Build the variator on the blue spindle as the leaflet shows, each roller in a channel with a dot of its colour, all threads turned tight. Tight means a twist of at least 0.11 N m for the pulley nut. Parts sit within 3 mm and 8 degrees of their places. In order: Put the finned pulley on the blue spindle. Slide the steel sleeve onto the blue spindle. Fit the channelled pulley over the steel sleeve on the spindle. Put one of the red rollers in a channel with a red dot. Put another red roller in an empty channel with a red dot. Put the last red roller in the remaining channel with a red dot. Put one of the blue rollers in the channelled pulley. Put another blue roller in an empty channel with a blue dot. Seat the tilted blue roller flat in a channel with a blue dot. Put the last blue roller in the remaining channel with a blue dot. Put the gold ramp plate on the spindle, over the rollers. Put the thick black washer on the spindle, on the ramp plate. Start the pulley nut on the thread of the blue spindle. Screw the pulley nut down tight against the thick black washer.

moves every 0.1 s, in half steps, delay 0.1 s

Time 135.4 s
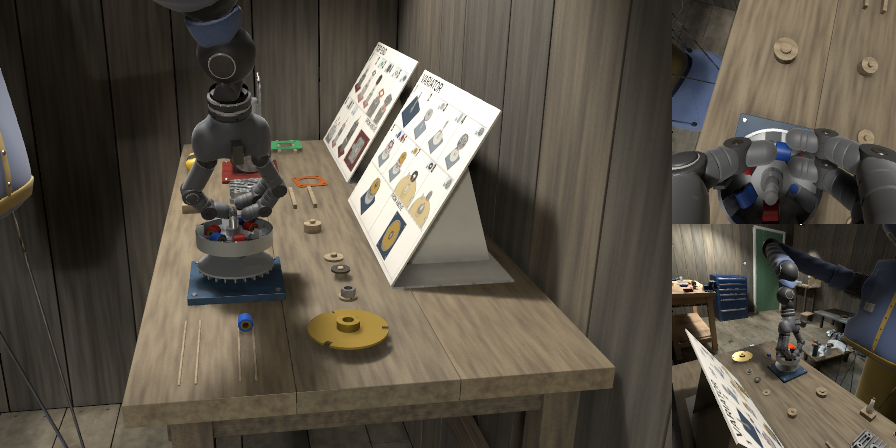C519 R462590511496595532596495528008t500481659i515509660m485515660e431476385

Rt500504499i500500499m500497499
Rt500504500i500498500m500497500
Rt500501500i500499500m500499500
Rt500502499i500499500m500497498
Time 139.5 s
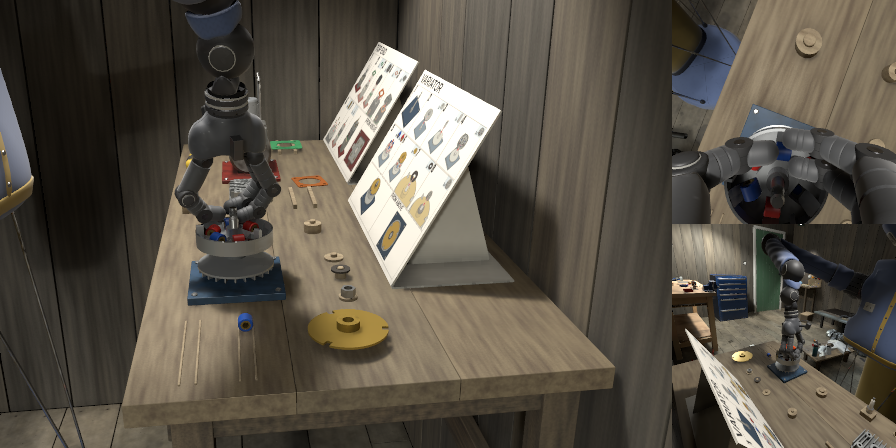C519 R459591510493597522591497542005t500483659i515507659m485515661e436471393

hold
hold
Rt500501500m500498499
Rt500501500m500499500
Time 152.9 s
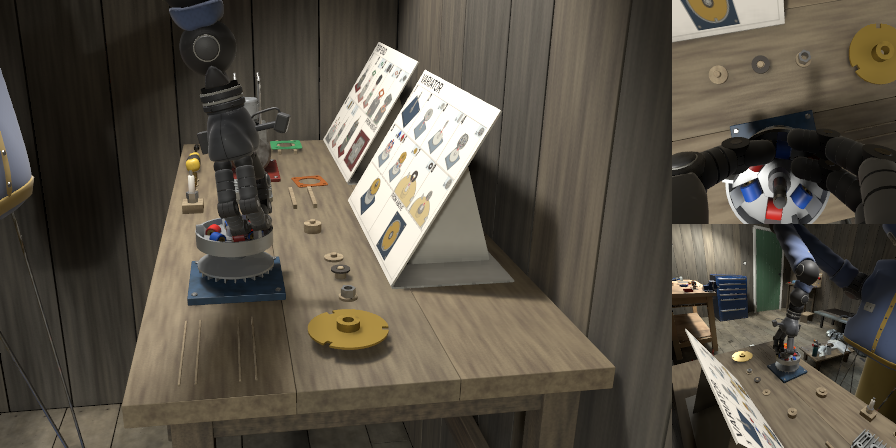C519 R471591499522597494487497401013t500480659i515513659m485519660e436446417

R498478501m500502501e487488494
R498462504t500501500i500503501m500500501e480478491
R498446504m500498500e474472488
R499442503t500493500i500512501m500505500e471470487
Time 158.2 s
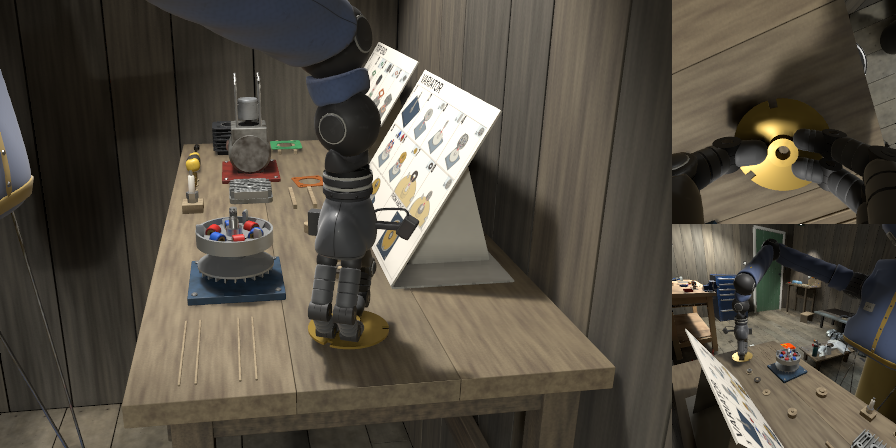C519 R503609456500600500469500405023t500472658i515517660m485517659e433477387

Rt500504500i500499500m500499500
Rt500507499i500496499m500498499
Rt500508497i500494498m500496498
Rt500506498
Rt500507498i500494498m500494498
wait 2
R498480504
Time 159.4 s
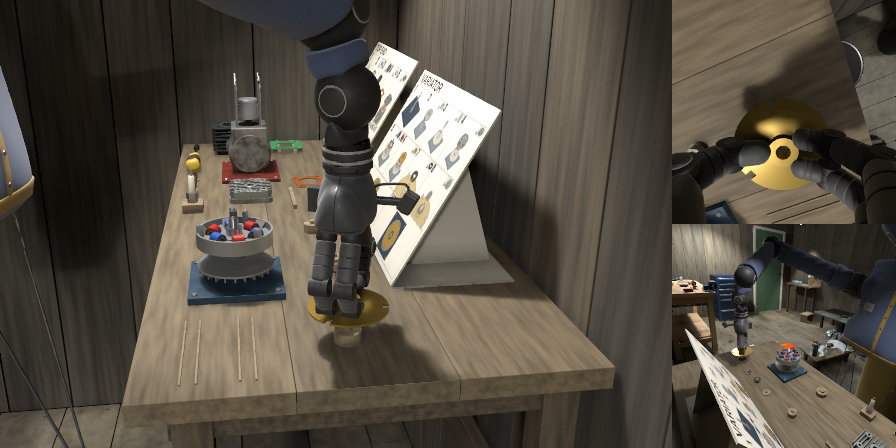C519 R503596457500600500469500405020t500475658i515517660m485518660e429470386

R474392523498474501500e475442508
R454418539498450501500e476448507
R434446553498430501500e482458509
R425470561498420501500e488466512
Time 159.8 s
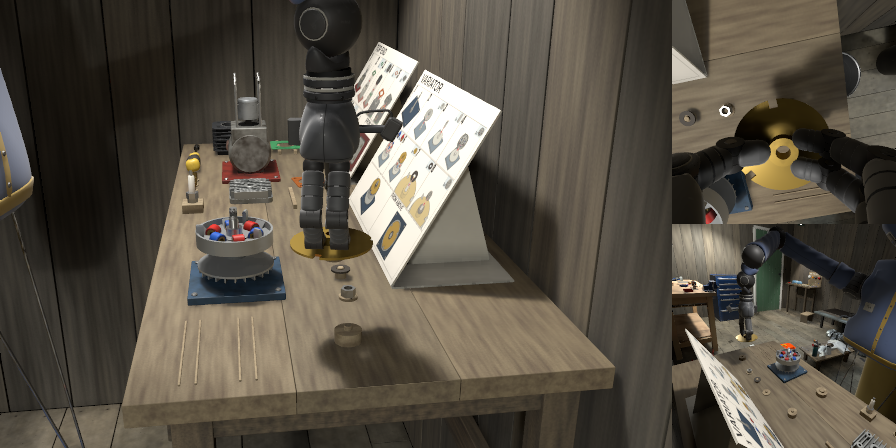C519 R494579464501600500501500400020t500475658i515517660m485518660e424458388

R421486563498418501500e493474511
R421494563499418503500e497476514
R421498563501418502500e499480514
R423498562501420502500
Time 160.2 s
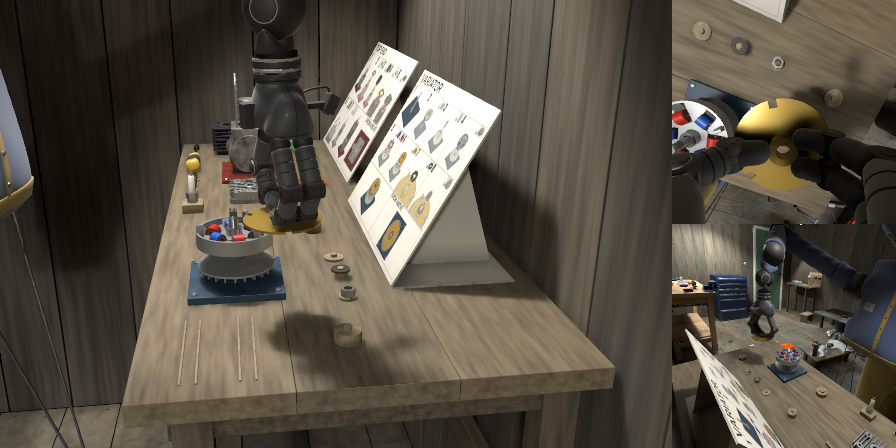C519 R478578476501600499557499418020t500475658i515517660m485518660e423452391

R426498560501424502500
R443504548501440502500
R461510533500460500500
R480510517501478502500
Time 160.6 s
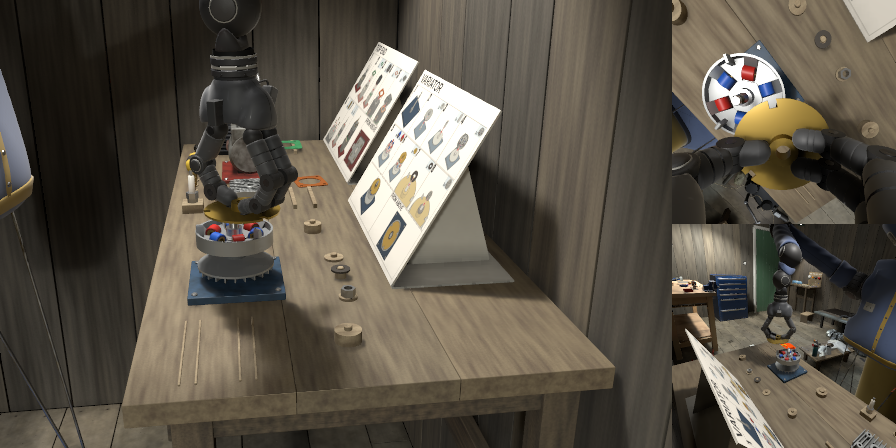C519 R466579485501600500586499450020t500475658i515517660m485518660e424450395

R491502508501492502500
hold
hold
R493496527e510496517
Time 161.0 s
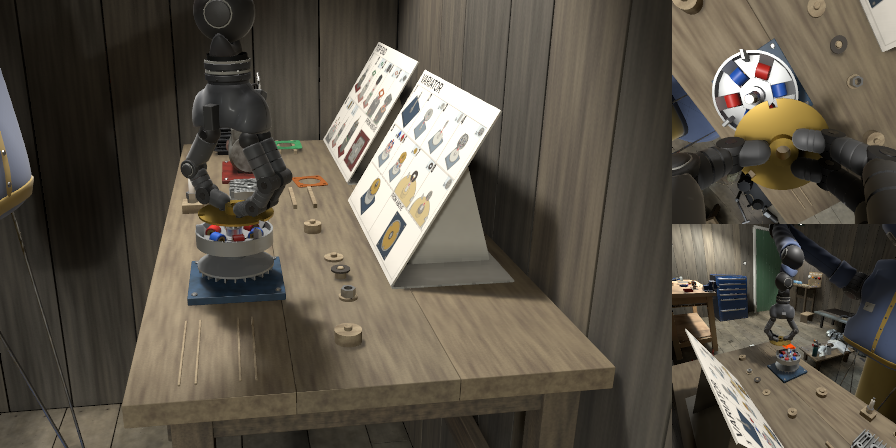C519 R465580486500600500588500453020t500475658i515517660m485518660e425450395

R487498552499502498500e525490541
R484498570498500497500
R484498570497500495500
R488506549
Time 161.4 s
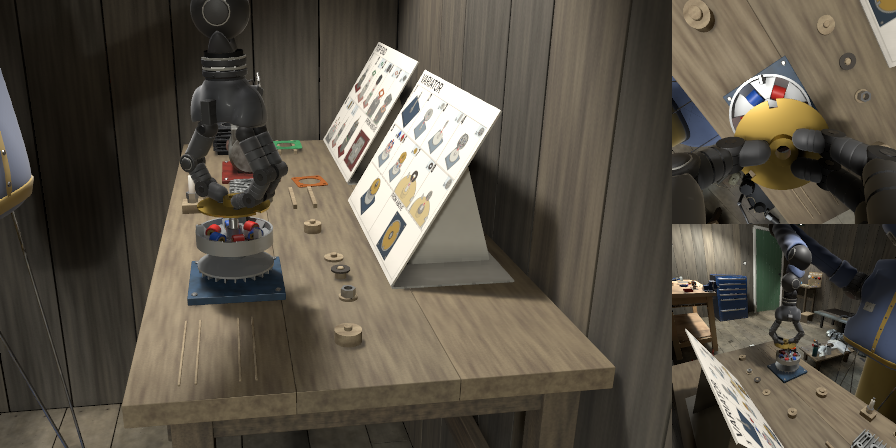C519 R463580498502600499588497452020t500475658i515517660m485518660e431448406

R492512526
R495516508
R498514501
R498520501
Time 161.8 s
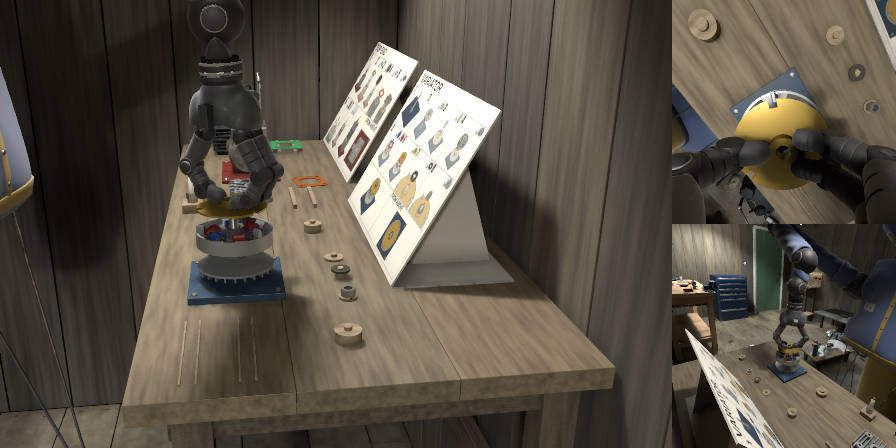C519 R462583501503600498588497452020t500475658i515517660m485518660e434449409

R499526503
R498524504500506500500e511516503
R499516503500512500500
R497510502502516499500
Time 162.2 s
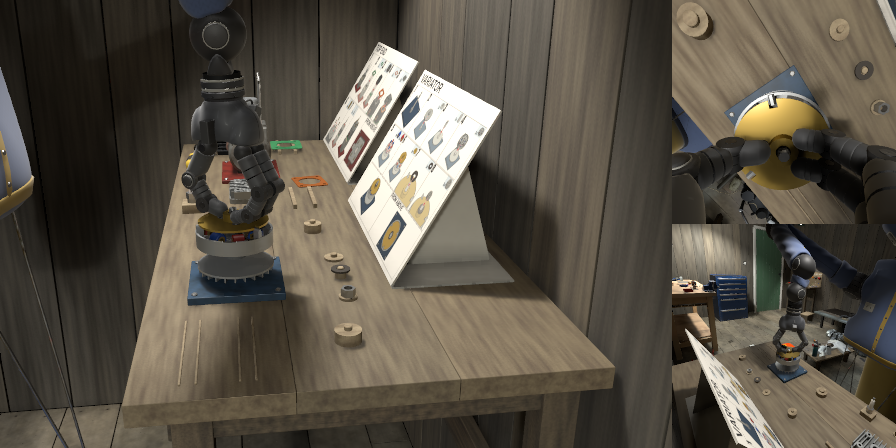C519 R462589501503600498586497449020t500475658i515517660m485518660e436452410

R497508502502518499500
R497504502500512500500
hold
hold
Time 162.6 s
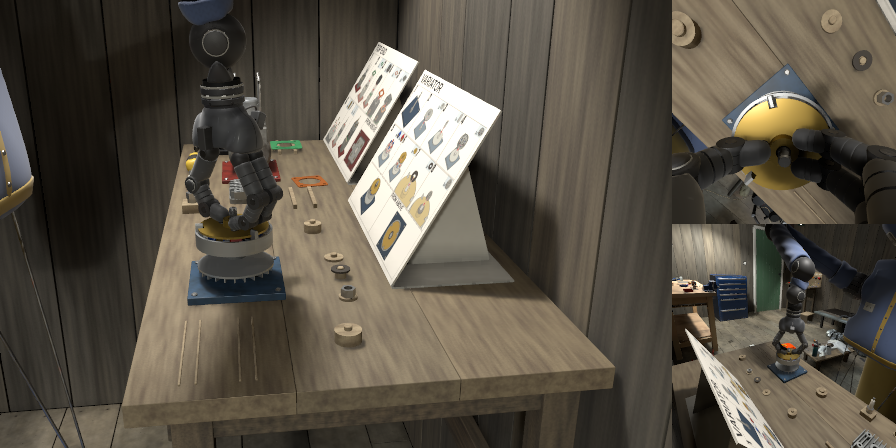C519 R462590501503600499581497442020t500476658i515517660m485518660e437454409

R497500502t500504498i500495497m500495497
Rt500501499i500498499m500498499
Rt500499500i500501500m500501500
Rt500498500i500502500m500502500
R499498503t500496500i500504500m500504500
Rt500495501i500504500m500504500
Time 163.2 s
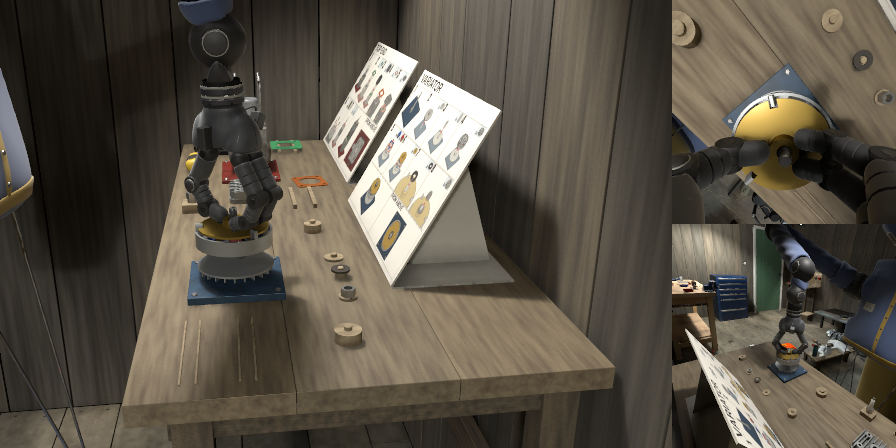C519 R462590501503600499581497442024t500474658i515520661m485520660e437454409

Rt500492501i500510500m500509500
Rt500492502i500508500m500507500
hold
Rt500495501
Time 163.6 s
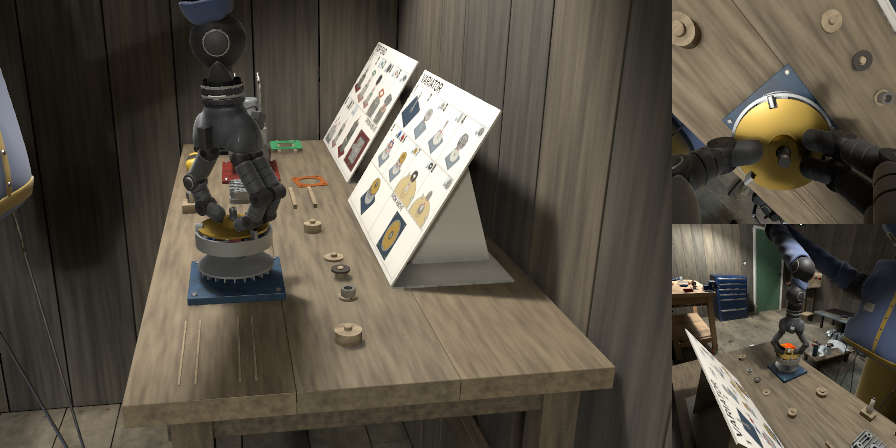C519 R462590501502600499581497442039t500467658i515528661m485528660e437454409

Rt500500501
Rt500502500
hold
Rt500503500
Rt500503499i500498499m500499499
Rt500505499i500497499m500497499
Ri500496499
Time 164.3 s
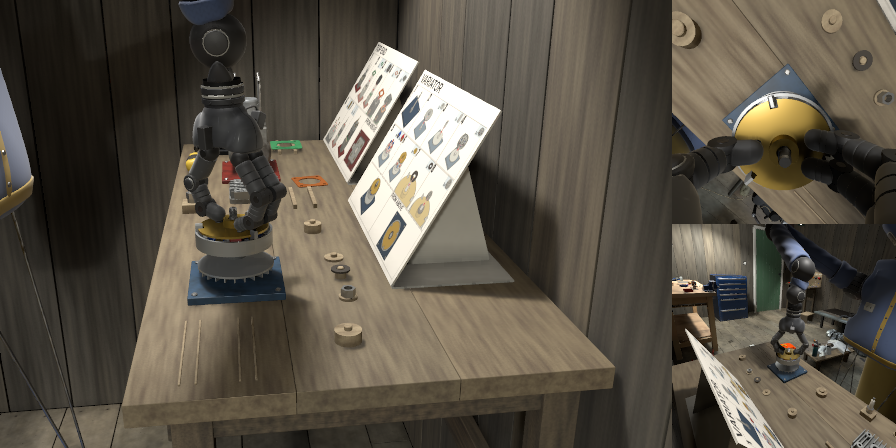C519 R462590501502600499581497442036t500469658i515528660m485528660e437454409

Rt500500501i500501500m500501500
hold
Rt500497501
Rt500498501
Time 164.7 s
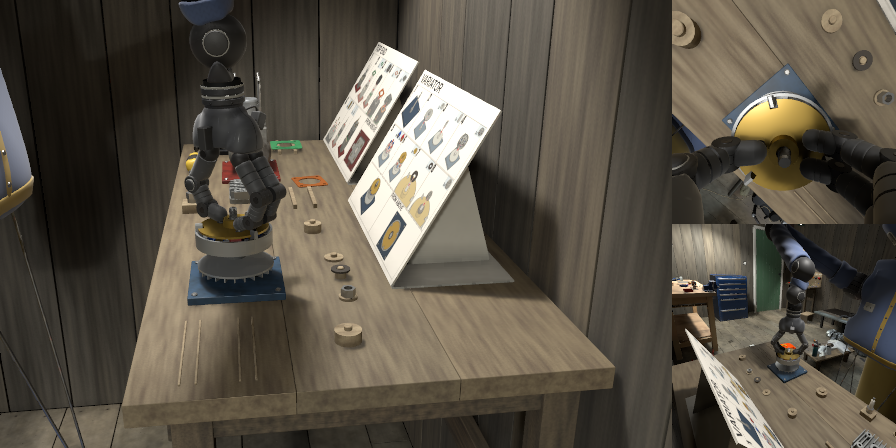C519 R462590501503600499581497442034t500471658i515528660m485528660e437454409

Rt500498501
R497494502
R497476502t500498501
R502454503t500500501
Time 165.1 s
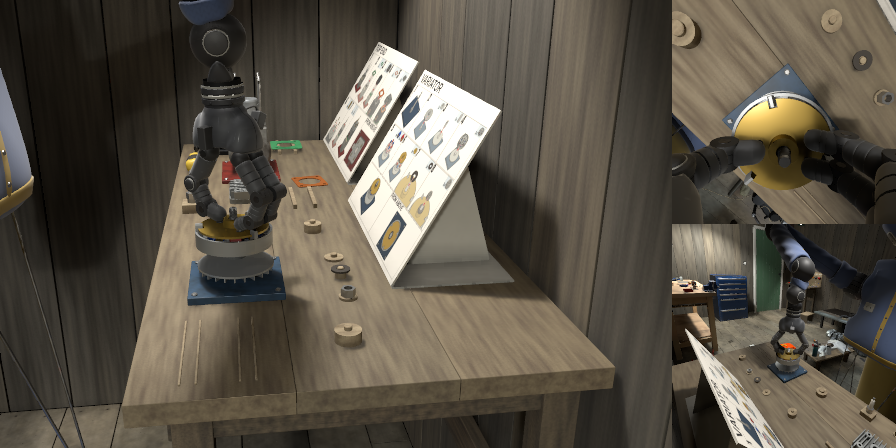C519 R462589501502600499581497442036t500470659i515528660m485528660e436453409

R522440506500502500500t500501500
R547440509500506500500e486472508
R579462511501508502500e503488521
R599486513499508503500
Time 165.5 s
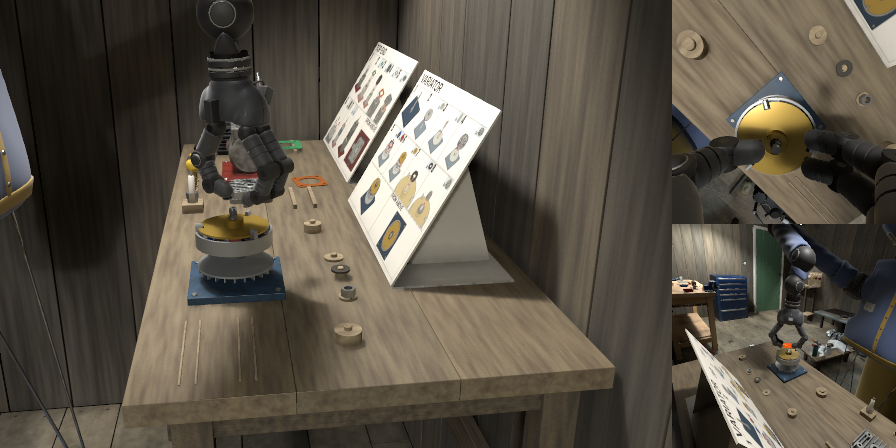C519 R469578502503600499580497440036t500470659i515528660m485528660e434447411

R606504514501510502500
R604512515500510500500
R594532514500508500500
R580554513502506499500
